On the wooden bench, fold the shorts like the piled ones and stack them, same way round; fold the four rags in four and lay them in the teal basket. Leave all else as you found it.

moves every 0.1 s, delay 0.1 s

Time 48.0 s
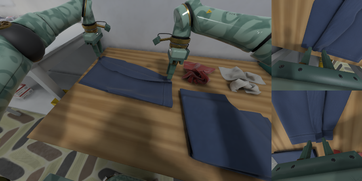C550 R536570332496599485520516597034e582522283 L443571384501600506480506402034e422526312 E512550

R475499495506500499500e493505503 L519497471497500500500e479502495
R472499494506500499490 L521499468496500500491
R474500495505500499500 L520500468
R476503495504500499494 L518502469498500500493
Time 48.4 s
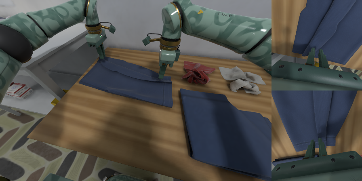C550 R526570330498600493520507598013e579523284 L451570371500600502480502402014e415526309 E512550

R478506495504500499500 L516506471
R480510496504500500495 L515510471499500500495
R483511496 L512511475
R487510497502500500500 L509510481
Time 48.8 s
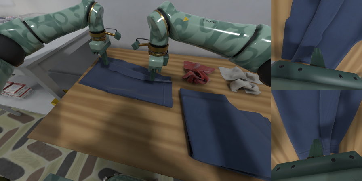C550 R516574328500600499520501598000e574526286 L458574358499600501480501402000e407529307 E512550

R493505498 L505506489
hold
hold
R499501500 L501501497
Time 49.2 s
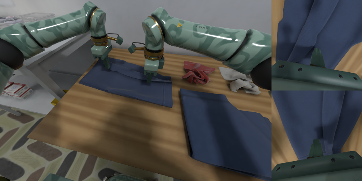C550 R514576328500600500520500598000e573527286 L459576355500600500480500402000e406530307 E512550

R498504501 L501503494
R498506501 L501506493
R498508501 L501508494
R499509501 L501510496
